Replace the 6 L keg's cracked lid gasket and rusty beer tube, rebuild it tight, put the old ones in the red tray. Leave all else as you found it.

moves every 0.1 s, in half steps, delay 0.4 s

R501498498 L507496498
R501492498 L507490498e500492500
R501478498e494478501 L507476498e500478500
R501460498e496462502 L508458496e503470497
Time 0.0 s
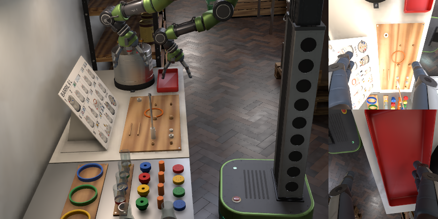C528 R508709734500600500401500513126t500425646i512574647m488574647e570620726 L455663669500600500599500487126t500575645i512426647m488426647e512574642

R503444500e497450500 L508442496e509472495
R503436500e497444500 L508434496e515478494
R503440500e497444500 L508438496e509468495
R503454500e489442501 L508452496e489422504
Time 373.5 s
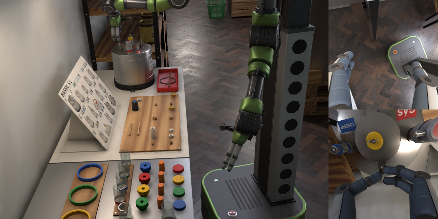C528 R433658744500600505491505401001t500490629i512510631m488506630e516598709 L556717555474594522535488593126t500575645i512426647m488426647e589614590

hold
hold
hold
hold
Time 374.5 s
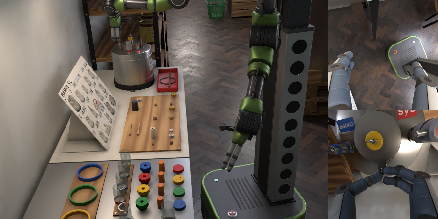C528 R433659744500600505491505401000t500490629i512510630m488506630e516598709 L556717555474594522535488593126t500575645i512426647m488426647e589614590

hold
R503500500
hold
hold
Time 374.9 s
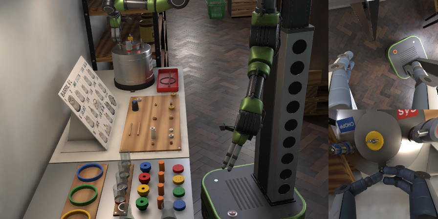C528 R433659744500600505491505401000t500490629i512510630m488506630e516598709 L556717555474594522535488593126t500575645i512426647m488426647e589614590

hold
Ri500498499m500501500
Rt500497500i500502500m500505501
Rt500492501i500507500m500510501
Rt500491501i500508500m500511501
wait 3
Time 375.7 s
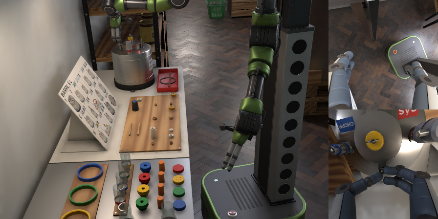C528 R433660744501600505491505401003t500489629i512510630m488508630e516598709 L556717555474594522535488593126t500575645i512426647m488426647e589614590

hold
hold
hold
R503490500
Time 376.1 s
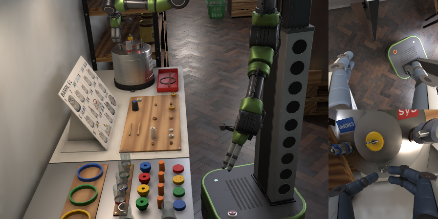C528 R433660744501600505491505401019t500481630i512518630m488518631e516598709 L556717555474594522535488593126t500575645i512426647m488426647e589614590

R503482500
R503474500
R503468500
R503464500
R503464500
R502468501
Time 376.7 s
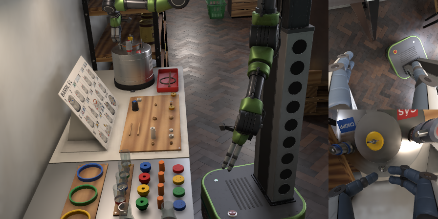C528 R433658744500600505491505401019t500481630i512518630m488518631e516598709 L556717555474594522535488593126t500575645i512426647m488426647e589614590

R502478501
R502486501
hold
hold
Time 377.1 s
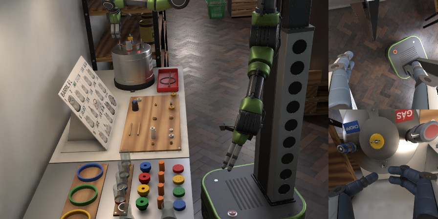C528 R433653744500600505491505401019t500481630i512518630m488518631e516598709 L556717555474594522535488593126t500575645i512426647m488426647e589614590

hold
hold
R508466496500492500500
R517436488500482500500
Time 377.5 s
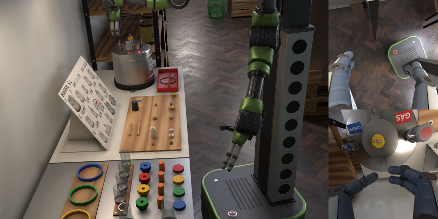C528 R433651744500600505491505401019t500481630i512518630m488518631e516598709 L556717555474594522535488593126t500575645i512426647m488426647e589614590

R540424470500468500500
R565436452500458500500
R591462435500452500500
R606482424500450500500
R614498417500450500500
